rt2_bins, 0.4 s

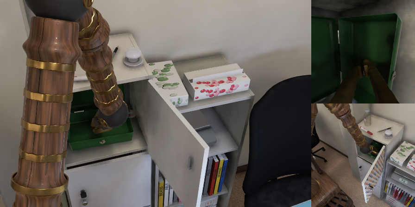R 237 715 792, -15 63 -76, 18 -74 -65, 0. Camera 202 -369 1841, 18 73 -66, 97 -23 1

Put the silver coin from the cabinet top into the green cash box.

0 127 130 121 127 128 126 255
